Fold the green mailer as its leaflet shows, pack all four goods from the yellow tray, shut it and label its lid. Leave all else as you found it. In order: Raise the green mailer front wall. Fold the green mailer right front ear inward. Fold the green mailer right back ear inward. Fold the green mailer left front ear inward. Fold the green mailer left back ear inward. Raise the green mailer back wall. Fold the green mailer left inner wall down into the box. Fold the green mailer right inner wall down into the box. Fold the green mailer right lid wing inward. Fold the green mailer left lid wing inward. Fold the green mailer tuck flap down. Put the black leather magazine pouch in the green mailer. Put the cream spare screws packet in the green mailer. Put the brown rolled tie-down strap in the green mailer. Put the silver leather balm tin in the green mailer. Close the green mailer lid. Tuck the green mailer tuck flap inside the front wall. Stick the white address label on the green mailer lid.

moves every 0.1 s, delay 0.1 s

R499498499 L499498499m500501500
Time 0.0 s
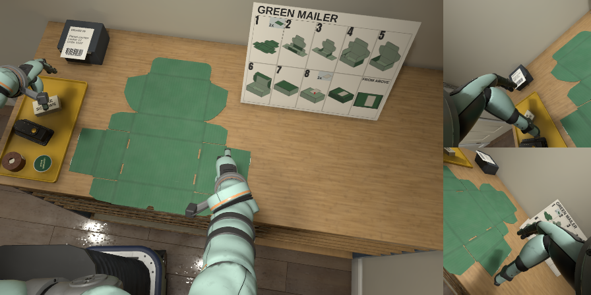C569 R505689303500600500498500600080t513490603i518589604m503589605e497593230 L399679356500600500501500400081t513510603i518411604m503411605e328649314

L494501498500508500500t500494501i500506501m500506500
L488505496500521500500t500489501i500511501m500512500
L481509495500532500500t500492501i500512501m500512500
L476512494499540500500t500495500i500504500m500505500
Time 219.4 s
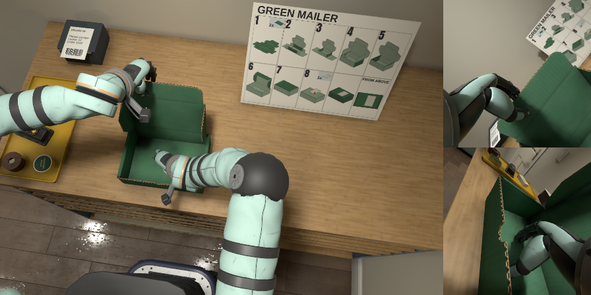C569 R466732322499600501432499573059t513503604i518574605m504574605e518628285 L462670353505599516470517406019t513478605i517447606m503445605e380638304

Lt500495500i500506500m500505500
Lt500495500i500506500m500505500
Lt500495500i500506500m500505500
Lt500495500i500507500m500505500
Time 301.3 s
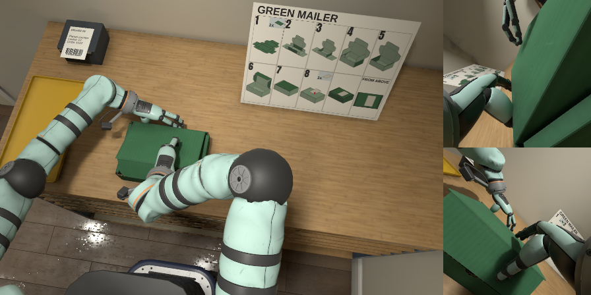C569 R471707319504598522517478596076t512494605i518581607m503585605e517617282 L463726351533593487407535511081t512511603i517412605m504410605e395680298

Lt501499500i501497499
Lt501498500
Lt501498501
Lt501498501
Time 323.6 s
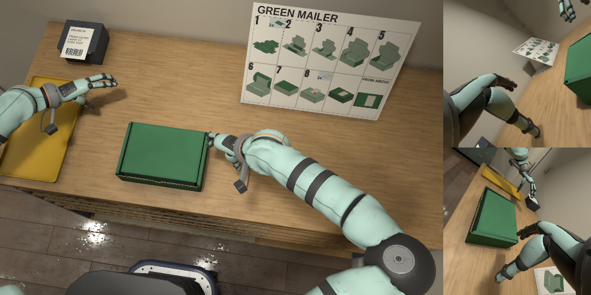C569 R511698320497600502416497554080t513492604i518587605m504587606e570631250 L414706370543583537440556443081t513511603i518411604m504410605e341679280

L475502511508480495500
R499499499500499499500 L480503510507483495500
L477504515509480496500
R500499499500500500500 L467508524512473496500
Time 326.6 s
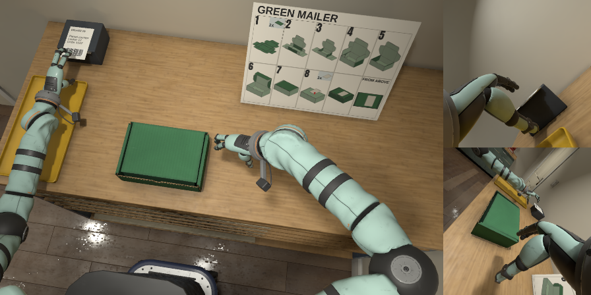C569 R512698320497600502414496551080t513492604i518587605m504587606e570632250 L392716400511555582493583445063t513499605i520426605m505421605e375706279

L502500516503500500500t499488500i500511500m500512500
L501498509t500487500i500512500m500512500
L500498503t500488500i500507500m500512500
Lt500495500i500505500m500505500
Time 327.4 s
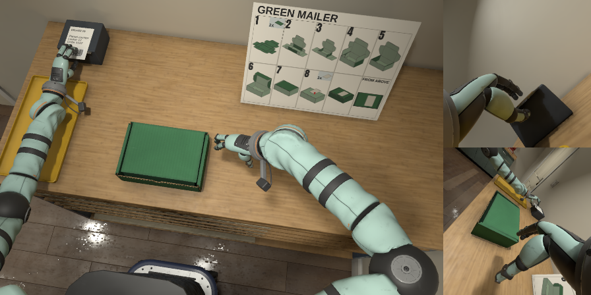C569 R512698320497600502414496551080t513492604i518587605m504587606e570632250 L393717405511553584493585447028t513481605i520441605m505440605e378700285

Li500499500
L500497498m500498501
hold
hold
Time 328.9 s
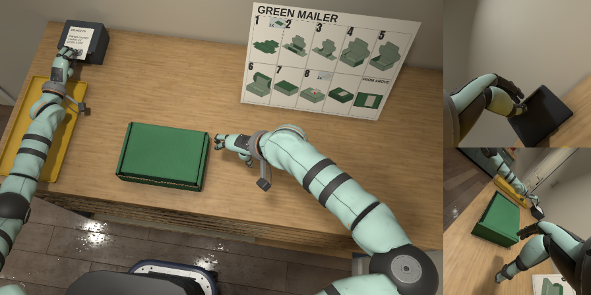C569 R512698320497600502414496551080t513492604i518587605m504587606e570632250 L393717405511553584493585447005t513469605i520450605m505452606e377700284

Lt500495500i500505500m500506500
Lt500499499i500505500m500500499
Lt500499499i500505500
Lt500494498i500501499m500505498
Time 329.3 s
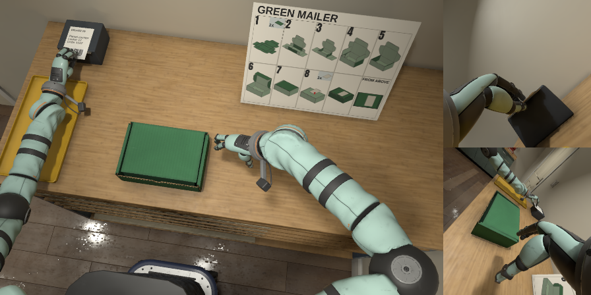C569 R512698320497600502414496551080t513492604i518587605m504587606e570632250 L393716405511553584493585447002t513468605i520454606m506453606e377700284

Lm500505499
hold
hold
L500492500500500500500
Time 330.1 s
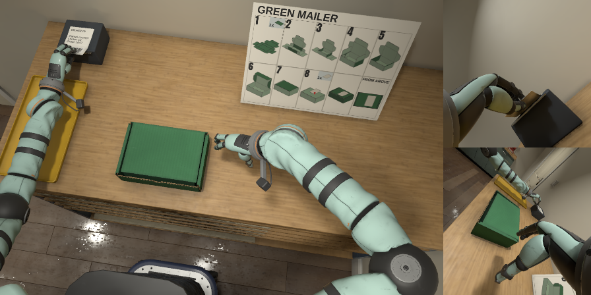C569 R512698320497600502414496551080t513492604i518587605m504587606e570632250 L393709405511553584493585447000t512465604i520454605m506456606e376701283

L499474492
L499475493
L499477494
L499480495
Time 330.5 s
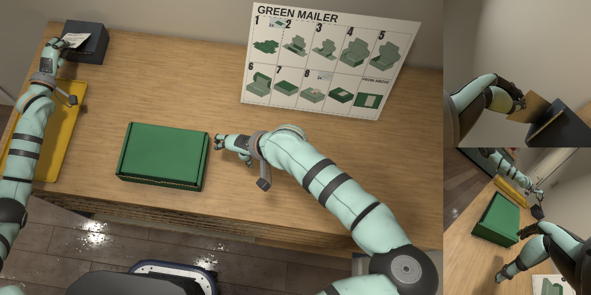C569 R511698320497600502414496551080t513492604i518587605m504587606e570632250 L392698402511553584493585447000t512465604i520454605m506456606e374703281

L499484495
L499489496
L499494498
L500497499
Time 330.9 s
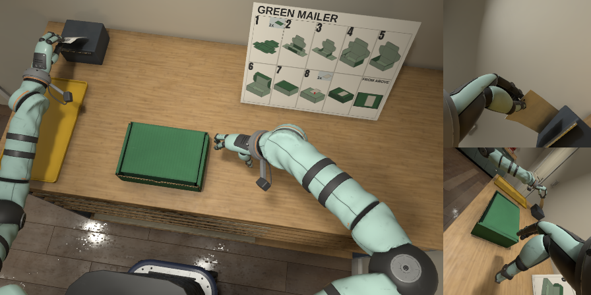C569 R511698320497600502414496551080t513492604i518587605m504587606e570632250 L392694401511553584493585447000t512465604i520454605m506456606e374703281

hold
hold
hold
L505492488
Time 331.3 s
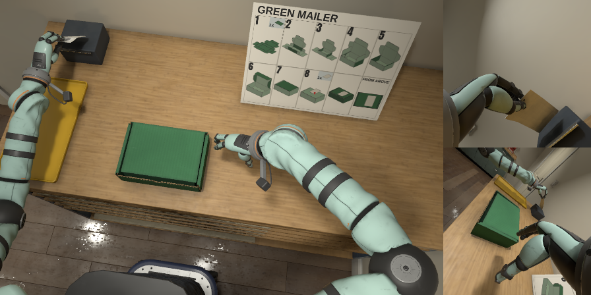C569 R512698320497600502414496551080t513492604i518587605m504587606e570632250 L392694401511553584493585447000t512465604i520454605m506456606e374703281

L512487477
L519487470501500500500
L524489467
L528493466501501501500
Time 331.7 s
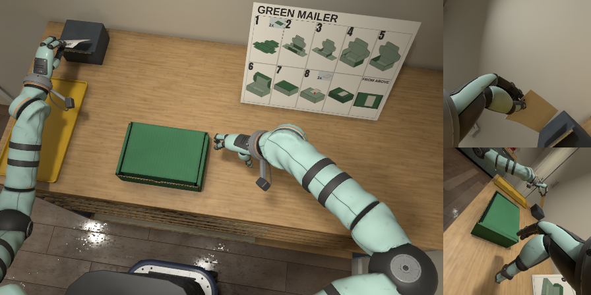C569 R511698320497600502414496551080t513492604i518587605m504587606e570632250 L400689389511553584493585448000t512465604i520454605m506456606e380712273

L530497467
L531499469501501501500
L531500469502501501500
L531500468502501501500
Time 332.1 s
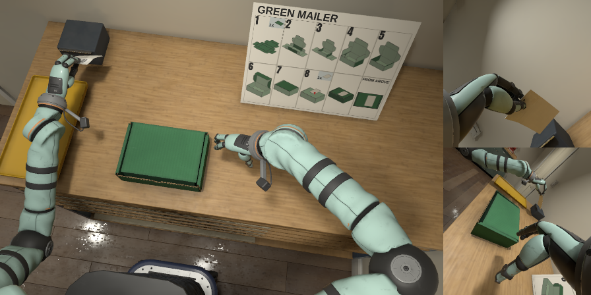C569 R512698320497600502414496551080t513492604i518587605m504587606e570632250 L412689377511552585491586449000t513465604i520454605m506456606e391719262

L532499468
L532500469501502501500e514508478
L531500469e502507481
L531500469501501501500e502506481
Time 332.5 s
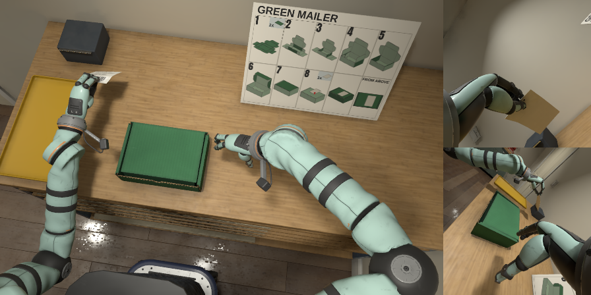C569 R512698320497600502414496551080t513492604i518587605m504587606e570632250 L426689363512550586488586451000t513465604i520454605m506456606e398723252

L531500469502501501500e502505482
L531500468502502500500e501505484
L531500468501502501500e500504486
L531500469e499503489
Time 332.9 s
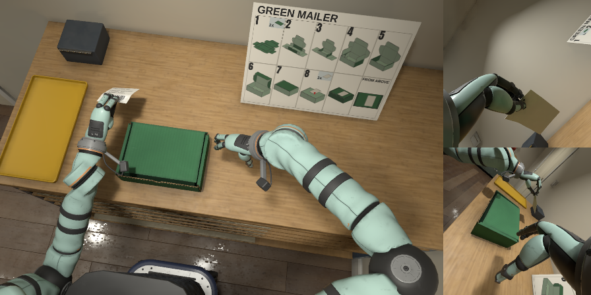C569 R512698320497600502414496551080t513492604i518587605m504587606e570633250 L441689347512548587486587453000t513465604i520454605m506456606e399725243

L531501469501501501500e498502491
L532502469e496502494
L532504470501502500500e496501498
L531506470e496500501
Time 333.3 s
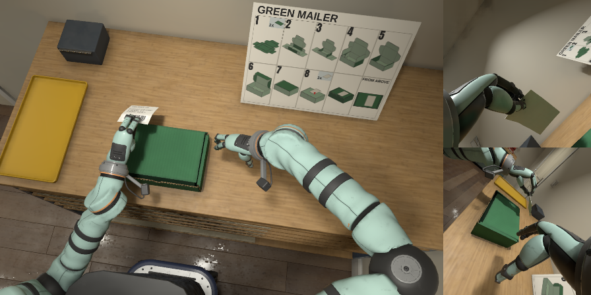C569 R512698320497600502414496551080t513492604i518587605m504587606e570632250 L456691334513547587485588455000t513465604i520454605m506456606e399725240

L530508472e497500505
L525508477e499499506
L519507482e500499505
L512504488e500499506
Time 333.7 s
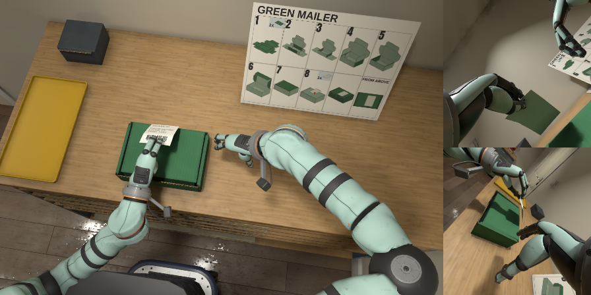C569 R512698320497600502414496551080t513492604i518587605m504587606e570632250 L467694323513547587485588455000t513465604i520454605m506456606e398725242

L505501494e499499506
hold
hold
hold
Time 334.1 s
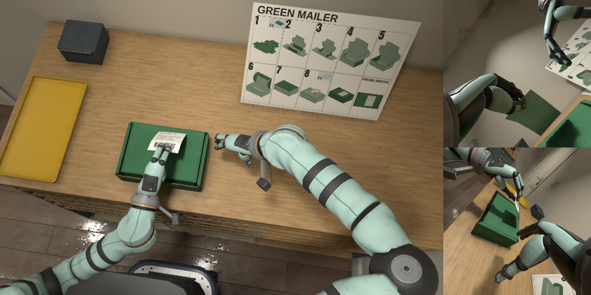C569 R512698320497600502414496551080t513492604i518587605m504587606e570632250 L469695322513547587485588455000t513465604i520454605m506456606e398725243

hold
hold
L498499500
hold
hold
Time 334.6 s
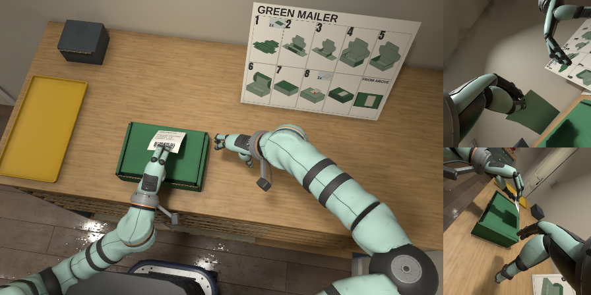C569 R512698320497600502414496551080t513492604i518587605m504587606e570633250 L469695322513547587485588455000t513465604i520454605m506456606e398725243

hold
L498506500
L498513500
L498515497
L498516492
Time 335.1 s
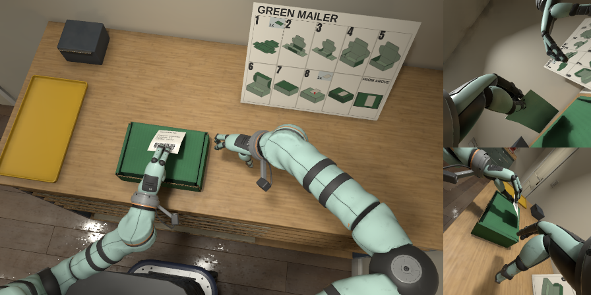C569 R512698320497600502414496551080t513492604i518587605m504587606e570633250 L469699322514547587485588455000t513465604i520454605m506456606e396726242

L497516490499500500500
L497515490498500500500
L498513491497500501500
L498512492496500501500
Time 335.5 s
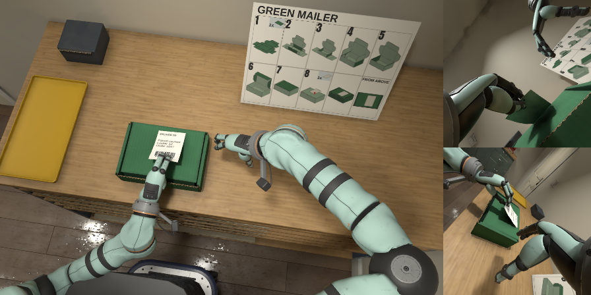C569 R512698320497600502414496551080t513492604i518587605m504587606e570633250 L468708318513550586484587453000t513465604i520454605m506456606e394727237

L498509494495500501500
L499507496494500501500
L499505498494500500500e502500499
L499502498496500500500
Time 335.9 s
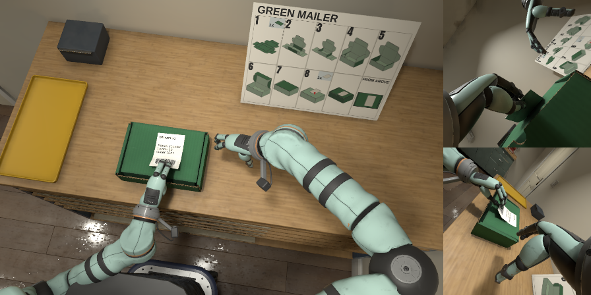C569 R512698320497600502414496551080t513492604i518587605m504587606e570633250 L468712316512556582483583446000t513465604i520454605m506456606e394727234

L499500499498500501500
L499500499498500500500
hold
hold
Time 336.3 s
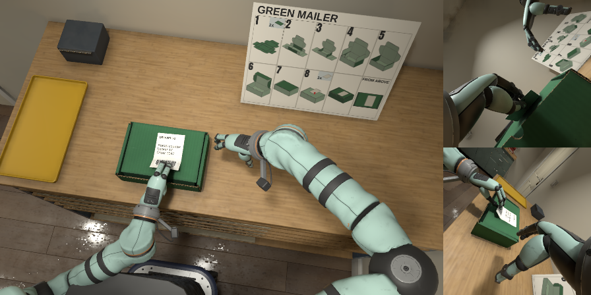C569 R512698320497600502414496551080t513492604i518587605m504587606e570633250 L468713316512559580483580443000t513465604i520454605m506456606e394727234

hold
hold
hold
hold
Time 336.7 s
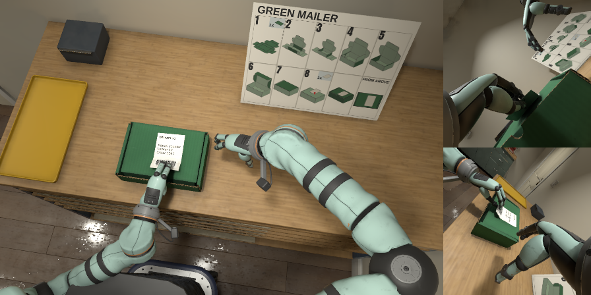C569 R512698320497600502414496551080t513492604i518587605m504587606e570633250 L468713316512559580483580443000t513465604i520454605m506456606e395727234

hold
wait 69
R483501506500497499500t500504500i500497500m500498499
R467503513500493499500t500510500i500491500m500492499
R455504518499491498500t500512500i500488500m500488500e472505538
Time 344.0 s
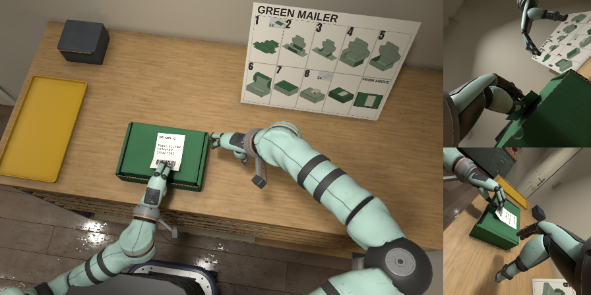C569 R505699323497600501411497546073t513497605i518582605m504584605e566634257 L468713316512559580483580443000t512465604i520454605m506456606e395727234

R449505520499490498500t500511500i500489500m500487500e465506541
R447505521500490498500t500512500i500488500m500488500e461508539
R447505521501490498500t500513500i500488500m500488500e457512537
R448508520501489498500t500505500i500498500m500499500e454517534 L499498499501500500500
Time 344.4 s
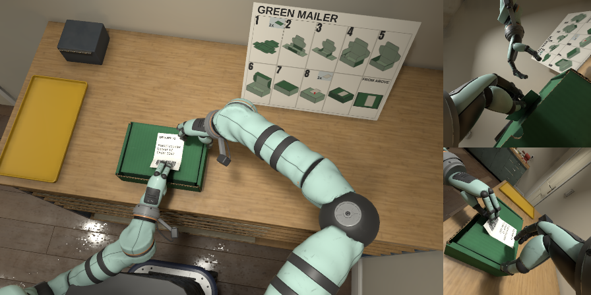C569 R483702333501600500405501532043t513512605i517567605m504568605e549637274 L468713316512559580483580443000t513465604i520454605m506456606e395727234

R452513518500490498500t501518497i500490499m500495499e453519529
R468523512500494499500t500502500i500496500m500496500e466522518
R485530505t500501500e482523509 L499498499
R496523500501499500500t499500500i500498500m499500500
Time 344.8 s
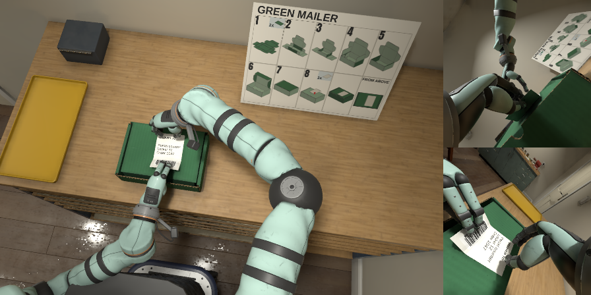C569 R468714339503600498402503522031t513519604i517561605m504563605e534646283 L467713316512559580483581444000t513465604i520454605m506456606e394727234

R500513499t500498500i500501500m500498500
R500505499
R500504499
Rm500499501
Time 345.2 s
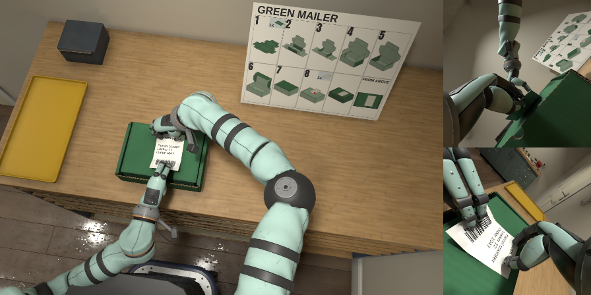C569 R468715339502600499402502521030t513518604i517559605m504562605e534649283 L467712316512558580483581444000t513465604i520454605m506456606e394727234

Ri500503501
Ri500504501
hold
Ri501505501
Ri501506501
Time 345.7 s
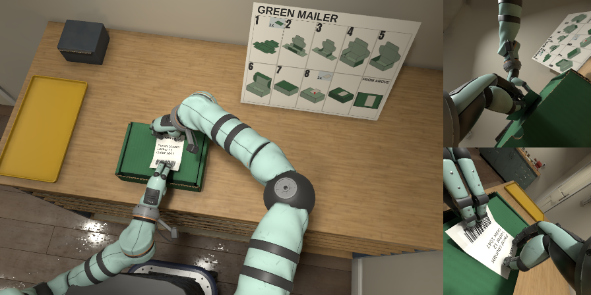C569 R468715339502600500402502521030t513517604i518559605m504562605e534649283 L467713316512558580483581444000t513465604i520454605m506456606e394727234

hold
Ri500507501m499500501
hold
Ri500507501
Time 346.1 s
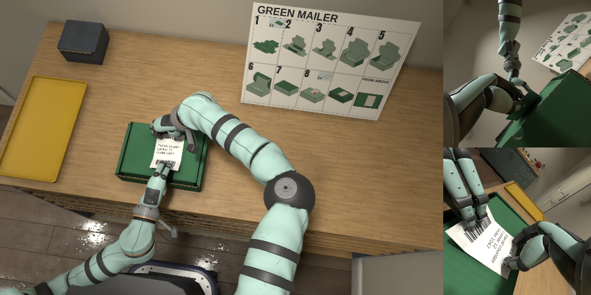C569 R468715339502600500402502521031t513517604i518560605m503562605e534649283 L467712316512558580483581444000t513465604i520454605m506456606e394727234

Ri500507501
Rm500500502
Ri501507501
Ri501507501
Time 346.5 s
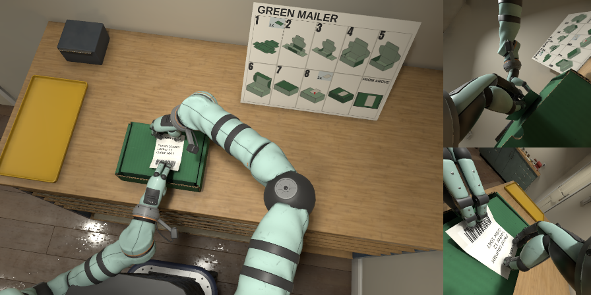C569 R468715339502600500402502521032t513517604i518563606m503561605e534649283 L467712316512558580483581444000t513465604i520454605m506456606e394727234

hold
Ri500504500
Rm499501501
Ri500503500
Ri500501500
hold
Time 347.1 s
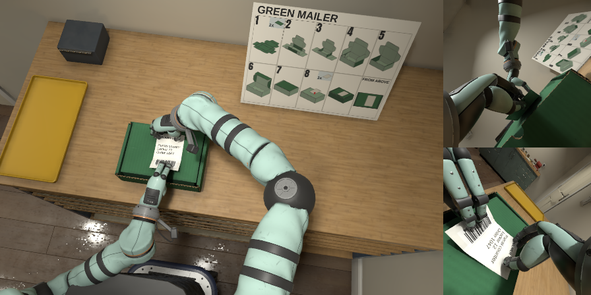C569 R468715339501600500402502521033t513517604i518565606m503561605e534649283 L467712316512558580483581444000t513465604i520454605m506456606e394727234

Ri499500500m500502501
Ri500499500
hold
Ri500498500
hold
Ri499497500m500503501
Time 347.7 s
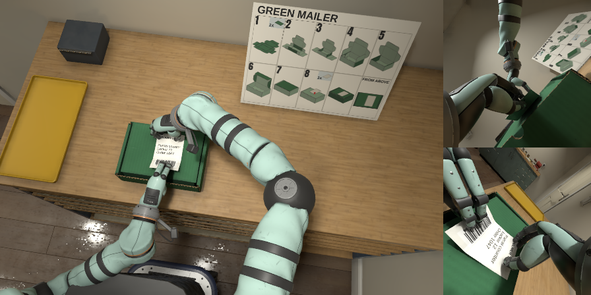C569 R468715339501600500402501521033t513517604i518565606m503561605e534649283 L467712316512558580483581444000t513465604i520454605m506456606e394727234

R502504499i499496500
hold
Ri499495500
Ri500494500
Rm500503501
Ri500493499
hold
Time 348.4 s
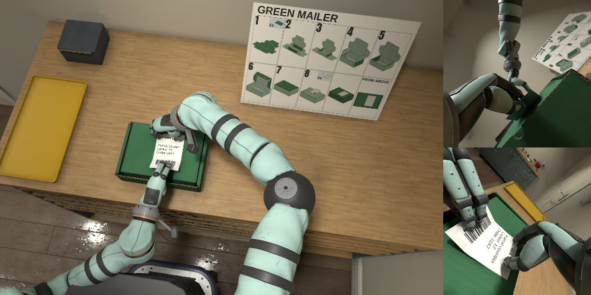C569 R468715339501600500402501521033t513517604i518564606m503561605e534649283 L467712316512558580483581444000t513465604i520454605m506456606e394727234

Ri499492499
hold
hold
hold
Ri500499500
